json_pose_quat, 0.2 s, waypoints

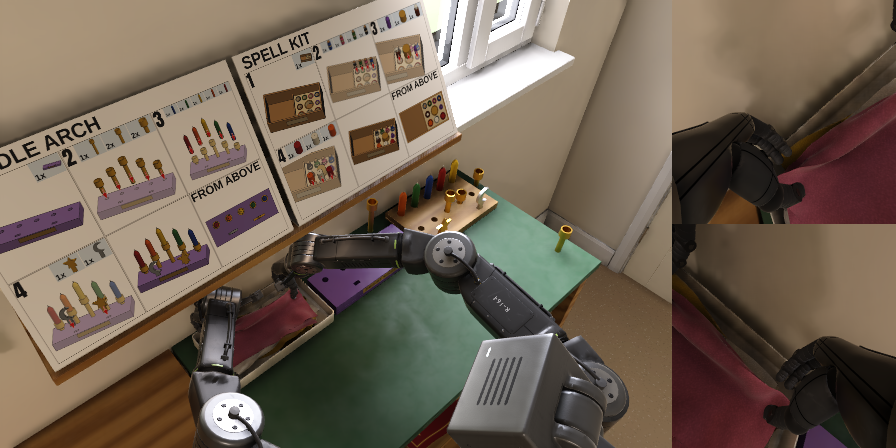R 694 -103 57, -13 0 -99, 99 -1 -13, 27, tips 12 20 104, 18 60 105, 3 60 105, -11 60 102, -23 61 92. L 706 75 57, -13 0 -99, -99 1 13, 30, tips 12 -18 104, 18 -61 105, 3 -61 105, -10 -62 102, -23 -63 92. Base. Camera 28 327 1091, 52 -46 -72, -66 -75 0
{"right": {"position": [0.694, -0.103, 0.057], "rotation": [0.046, -0.710, -0.701, 0.048], "gripper": 0.027, "thumb": [0.012, 0.020, 0.104], "index": [0.018, 0.060, 0.105], "middle": [0.003, 0.060, 0.105], "ring": [-0.011, 0.060, 0.102], "little": [-0.023, 0.061, 0.092]}, "left": {"position": [0.706, 0.075, 0.057], "rotation": [0.046, 0.702, -0.709, -0.047], "gripper": 0.030, "thumb": [0.012, -0.018, 0.104], "index": [0.018, -0.061, 0.105], "middle": [0.003, -0.061, 0.105], "ring": [-0.010, -0.062, 0.102], "little": [-0.023, -0.063, 0.092]}, "base": [0.000, 0.000, 0.000]}

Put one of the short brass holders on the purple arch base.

{"right": {"position": [0.692, -0.103, 0.077], "rotation": [0.030, -0.711, -0.702, 0.034], "gripper": 0.032, "thumb": [0.012, 0.017, 0.104], "index": [0.018, 0.062, 0.105], "middle": [0.003, 0.061, 0.105], "ring": [-0.011, 0.062, 0.102], "little": [-0.023, 0.064, 0.092]}, "left": {"position": [0.703, 0.075, 0.077], "rotation": [0.033, 0.703, -0.710, -0.031], "gripper": 0.033, "thumb": [0.012, -0.017, 0.104], "middle": [0.003, -0.062, 0.105], "little": [-0.023, -0.064, 0.092]}}
